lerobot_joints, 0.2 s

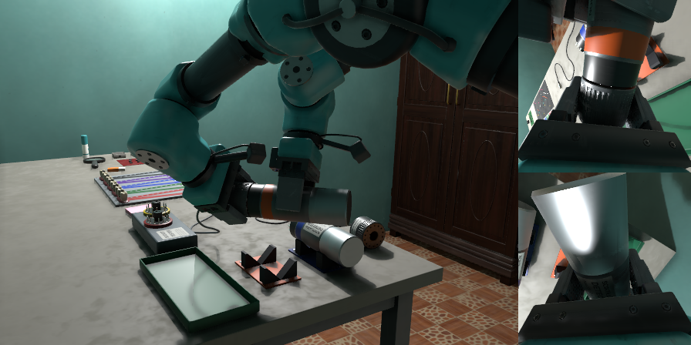R joints -21 48 87 8 49 2, 642 13 143, -9 42 -90, -22 88 43, 58. L joints -9 59 59 31 71 5, 738 32 140, -17 -73 -66, -19 68 -71, 57. Camera 297 616 359, 55 -80 -23, -83 -56 0
{"right_j1.pos": -21.0, "right_j2.pos": 47.5, "right_j3.pos": 86.9, "right_j4.pos": 8.2, "right_j5.pos": 49.3, "right_j6.pos": 2.3, "right_grip.pos": 62, "left_j1.pos": -9.0, "left_j2.pos": 58.8, "left_j3.pos": 59.2, "left_j4.pos": 30.6, "left_j5.pos": 71.4, "left_j6.pos": 5.0, "left_grip.pos": 61}

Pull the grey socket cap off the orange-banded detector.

{"right_j1.pos": -21.2, "right_j2.pos": 47.0, "right_j3.pos": 87.8, "right_j4.pos": 8.3, "right_j5.pos": 49.5, "right_j6.pos": 2.0, "right_grip.pos": 51, "left_j1.pos": -8.7, "left_j2.pos": 59.5, "left_j3.pos": 57.1, "left_j4.pos": 30.1, "left_j5.pos": 71.9, "left_j6.pos": 5.5, "left_grip.pos": 51}
